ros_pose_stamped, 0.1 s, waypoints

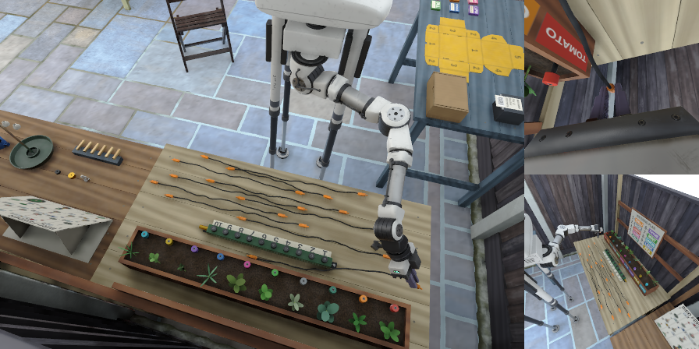R 831 499 139, 37 61 -69, -93 29 -24, 12. Base. Camera 1146 114 1151, -48 -16 -86, -29 96 -2
pose: {position: {x: 0.8314, y: 0.4994, z: 0.1394}, orientation: {x: -0.580, y: 0.715, z: 0.132, w: 0.368}}
gripper: {position: 0.0125}
base: {forward: 0.0000, left: 0.0000, turn_left: 0.000}

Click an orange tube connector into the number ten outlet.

pose: {position: {x: 0.8151, y: 0.4774, z: 0.2012}, orientation: {x: -0.671, y: 0.656, z: 0.092, w: 0.335}}
gripper: {position: 0.0001}
base: {forward: 0.0005, left: 0.0002, turn_left: -0.001}
